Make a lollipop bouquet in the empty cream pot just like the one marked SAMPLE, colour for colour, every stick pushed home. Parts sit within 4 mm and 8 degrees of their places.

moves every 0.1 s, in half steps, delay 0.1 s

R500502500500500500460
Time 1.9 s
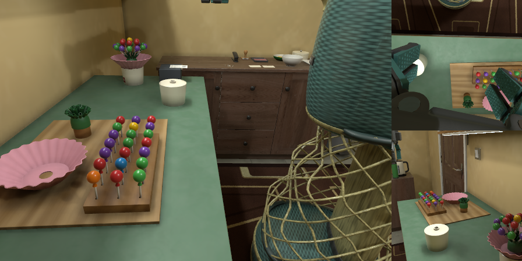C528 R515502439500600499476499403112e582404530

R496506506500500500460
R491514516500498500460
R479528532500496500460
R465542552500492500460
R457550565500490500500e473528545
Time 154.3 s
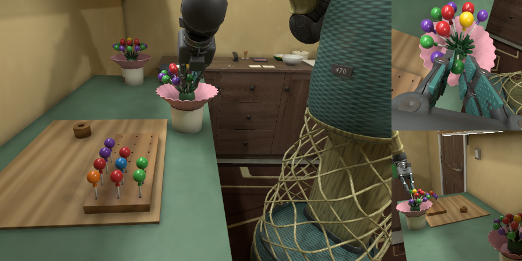C528 R498547417488574566599503514020e535413450

R498508507
R500510506
R501508504
R500502500
hold
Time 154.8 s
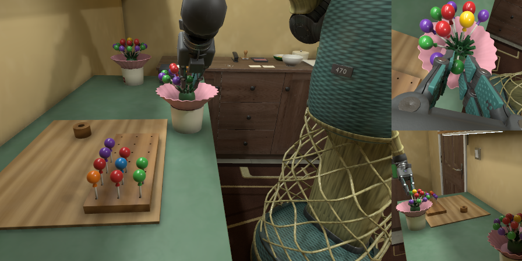C528 R498548418488574566599504514020e535414450

R500502500
hold
hold
hold
R494502500500510500500
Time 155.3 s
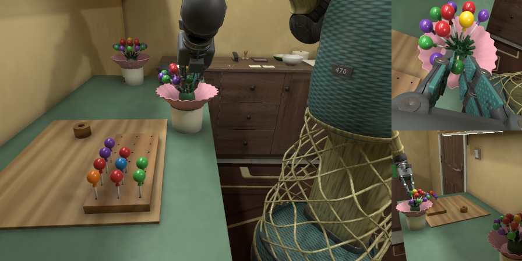C528 R498548418488574566599503514020e534414450

R487502500500520500500
R481502500500528500500
R479502501500530500500
R478502503500532500500
R478504503500532500500
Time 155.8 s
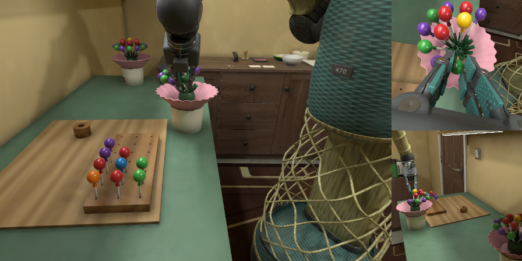C528 R493547418506575566599503488020e529417450

R479504505501532502500
R481504506501530502500e479512513
R484502508500528500500
R485502507500524500500
R491504505501514502500
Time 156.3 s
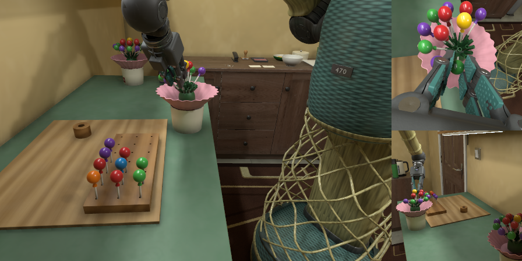C528 R488547419525575562592503460019e523421453

hold
hold
R501502502500498500510
R501502502500500500509
R500504500500500500500
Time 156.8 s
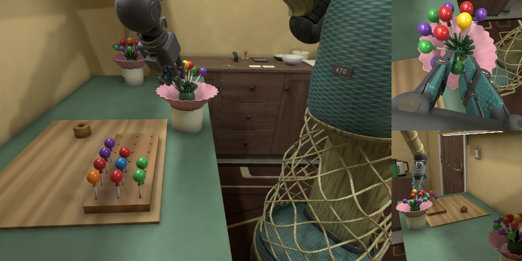C528 R488548419525574562591503460029e523422453

R502502499
R501500497
R497492492
R492482482
R484472465496498501500
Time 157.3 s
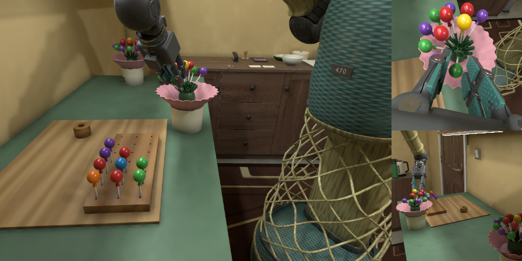C528 R487545418525575562591503460029e523421452

R479470450492494503500
R476488441482488504500
R472510438475484506500
R472524438472482505500e484506516
R474528437470482506500e481508519
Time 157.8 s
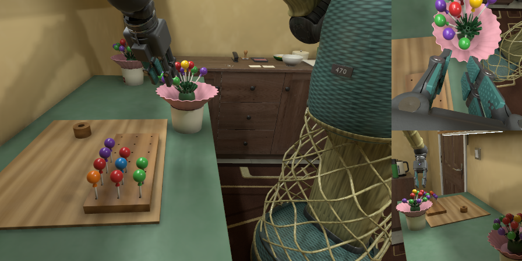C528 R480544402515585551595501470029e522422452

R475530439471482508500e485508518
R475530439469482508500
R475528439468480507500
R475528439468480507500
R474530437469482508500
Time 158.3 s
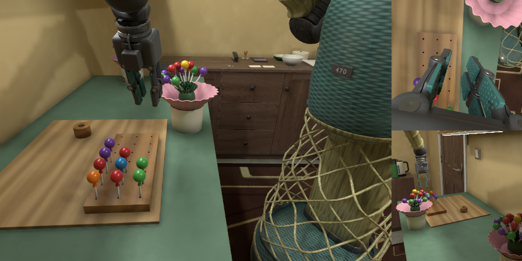C528 R473551385503596527599501487029e517427455

R475530439469482508500
R475528439468480507500
R475528439470480506500
R477536444473484507500
R483544449475486506500
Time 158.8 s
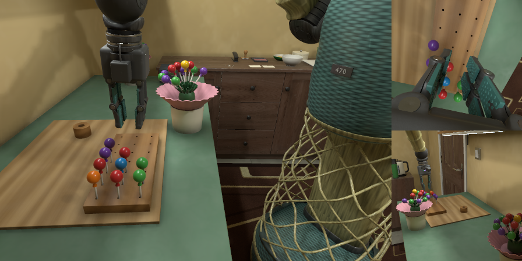C528 R466558369494600501600506503029e510433456

R490542470482490504500
R496536489e485516505
R500520500e493506504
R500508500e499498504
Re502496506
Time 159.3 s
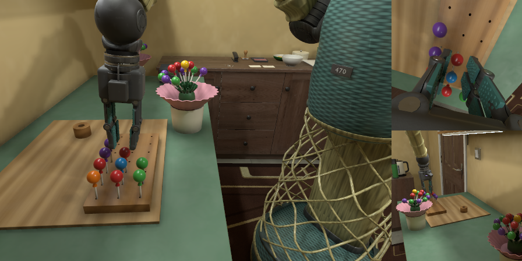C528 R464565364493600493599508507029e506438456

hold
R500504500
R500510500
R500516500
R500522500
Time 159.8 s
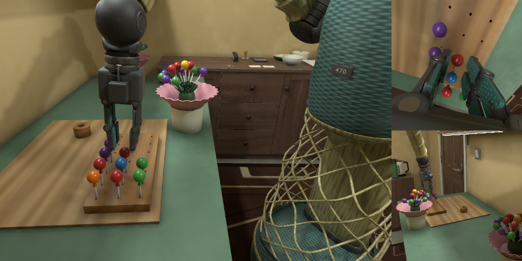C528 R464567364493599493599508507029e506438456

R501526502
R501524502
R502520499
hold
hold
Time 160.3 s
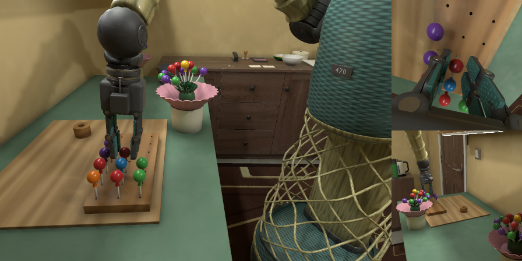C528 R464572365493599493599508506029e505441454

hold
R500502500500500500483
hold
hold
hold
R502494499
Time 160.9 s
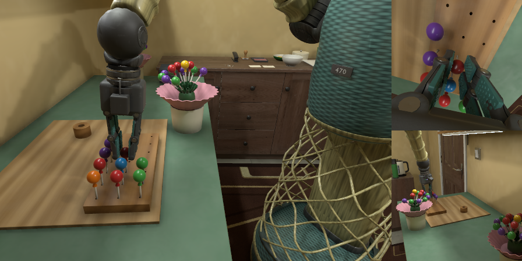C528 R464572365493599493599508506020e505441454

R503480501
R503460503
R504440505
R507422515502504499500e522458539
R512412530506508498500e528450545
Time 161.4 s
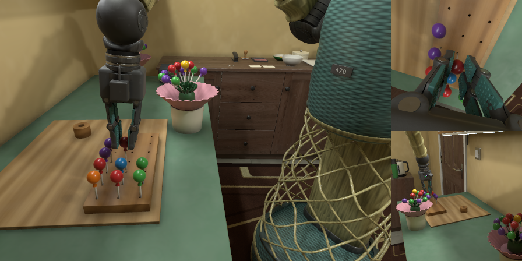C528 R465561366492599493599508506020e509434460

R518412547509512497500e538444544
R526420563515518495500e545442540
R531430574519522494500e546444537
R534440581521524493500e548448536
R535446585523526492500e548452534
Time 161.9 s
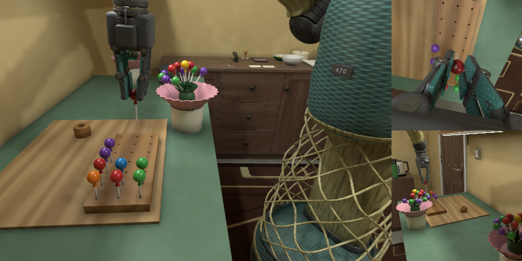C528 R471539381496600505600505492020e520419471

R537450589523528492500e547456533
R537454591523528494500e547458533
R539462595525528494500
R539472595523528492500
R537484591523526492500
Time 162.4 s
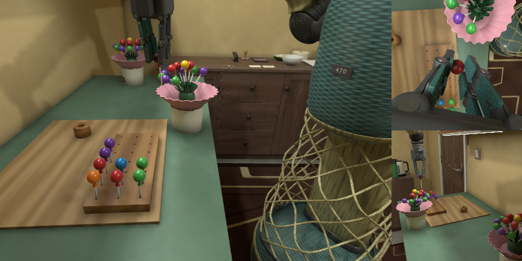C528 R483526408506596526594503465020e532408480

R534508581519522494500
R531540566513516495500
R522554547509508497500
R512546528
R506528513e493504504
